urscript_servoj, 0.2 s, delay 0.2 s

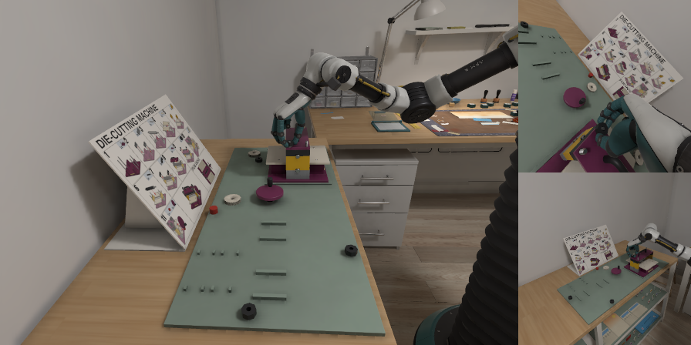R joints 30 43 88 38 -80 7, 542 -505 141, 0 0 -100, 99 -16 0, 15, tips 14 30 123, 24 61 125, 5 60 125, -10 40 62, -21 39 56. Torso joints 347. Base. Camera 974 222 455, -37 -82 -44, -90 43 -4
servoj([0.5274, 0.7549, 1.5301, 0.6607, -1.3900, 0.1147])
rq_move(215)
set_thumb([0.014, 0.030, 0.123])
set_index([0.024, 0.061, 0.125])
set_middle([0.005, 0.060, 0.125])
set_ring([-0.010, 0.040, 0.062])
set_little([-0.021, 0.039, 0.056])
set_torso([0.347])
set_base([0.000, 0.000, 0.0000])

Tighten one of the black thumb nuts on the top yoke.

servoj([0.6227, 0.5124, 1.4676, 0.0109, -1.5999, 0.7287])
rq_move(253)
set_thumb([0.019, 0.064, 0.108])
set_index([0.021, 0.041, 0.117])
set_middle([0.005, 0.043, 0.116])
set_ring([-0.010, 0.040, 0.058])
set_little([-0.021, 0.039, 0.053])
set_base([0.000, 0.000, 0.0001])
